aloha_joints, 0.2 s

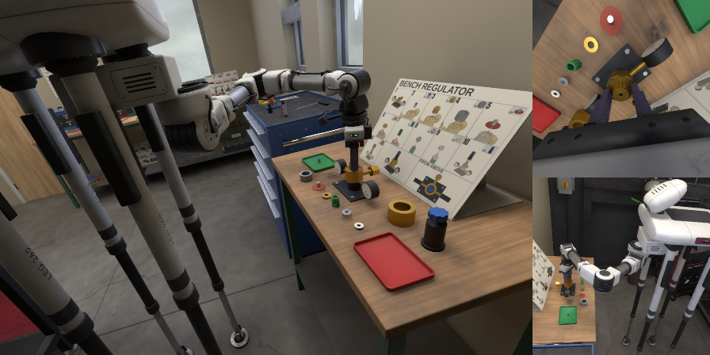R joints -56 97 89 120 -97 -87 -34, 661 -29 942, 0 0 -100, 49 87 0, 35. Torso joints 653. Base. Camera 309 -633 1282, 12 88 -46, 96 -22 -17
[-0.979, 1.701, 1.558, 2.088, -1.690, -1.519, -0.593, 0.32, 0.653, 0.000, 0.000, 0.000]

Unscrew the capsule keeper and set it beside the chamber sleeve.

[-0.978, 1.678, 1.548, 2.089, -1.674, -1.540, -0.134, 0.32, 0.653, 0.000, 0.000, 0.000]
